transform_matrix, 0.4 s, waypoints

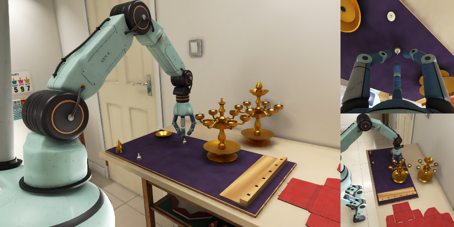R 526 1 61, 0 0 -100, 1 -100 0, 31, tips 0 -23 146, 20 11 146, -20 12 147. Base. Camera -299 -571 418, 76 60 -25, 60 -79 -6
matrix: 1.000 0.008 -0.002 0.526 0.008 -1.000 -0.001 0.001 -0.002 0.001 -1.000 0.061; gripper: 0.031; thumb: 0.000 -0.023 0.146; index: 0.020 0.011 0.146; middle: -0.020 0.012 0.147
base: 0.000 0.000 0.000

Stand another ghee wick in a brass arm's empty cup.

matrix: 1.000 0.009 0.002 0.527 0.009 -1.000 -0.003 0.001 0.002 0.003 -1.000 0.048; gripper: 0.022; thumb: 0.000 -0.019 0.146; index: 0.016 0.009 0.146; middle: -0.015 0.010 0.147
base: -0.001 0.000 0.000
